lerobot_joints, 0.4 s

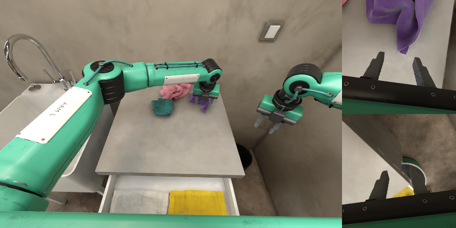R joints 107 70 -110 124 -88 84 -95, 463 -345 1017, 0 0 -100, -54 -84 0, 40. L joints 88 -5 -99 62 84 -74 57, 663 -155 945, 17 -7 -98, -22 -97 3, 56. Torso joints 670. Base. Camera 134 -1 1459, 66 1 -75, 2 -100 0
{"right_j1.pos": 107.0, "right_j2.pos": 70.4, "right_j3.pos": -109.9, "right_j4.pos": 123.7, "right_j5.pos": -87.6, "right_j6.pos": 83.9, "right_j7.pos": -95.0, "right_grip.pos": 37, "left_j1.pos": 87.5, "left_j2.pos": -5.4, "left_j3.pos": -99.1, "left_j4.pos": 62.4, "left_j5.pos": 83.7, "left_j6.pos": -73.5, "left_j7.pos": 57.1, "left_grip.pos": 51, "t1.pos": 670.2, "forward.pos": 0.0, "left.pos": 0.0, "turn_left.pos": 0.0}

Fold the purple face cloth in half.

{"right_j1.pos": 106.9, "right_j2.pos": 71.0, "right_j3.pos": -109.8, "right_j4.pos": 123.5, "right_j5.pos": -88.0, "right_j6.pos": 83.8, "right_j7.pos": -98.7, "right_grip.pos": 37, "left_j1.pos": 87.0, "left_j2.pos": -9.3, "left_j3.pos": -99.8, "left_j4.pos": 56.2, "left_j5.pos": 84.0, "left_j6.pos": -72.3, "left_j7.pos": 58.7, "left_grip.pos": 51, "t1.pos": 670.9, "forward.pos": -0.1, "left.pos": 0.0, "turn_left.pos": 0.0}
